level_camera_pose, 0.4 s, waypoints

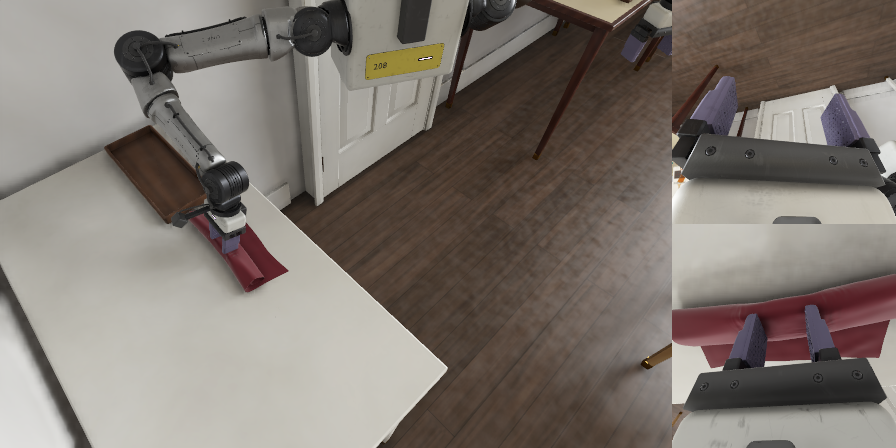R -267 816 568, -20 96 -17, -65 0 76, 44. L 741 547 927, 0 100 0, -96 0 -27, 94. Base. Camera 860, 0 80 60, 100 0 0
R433704392480596483435500576044 L685637482500600500404500473094 B500500500

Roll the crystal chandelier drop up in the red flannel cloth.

R441706399480597483435500576044
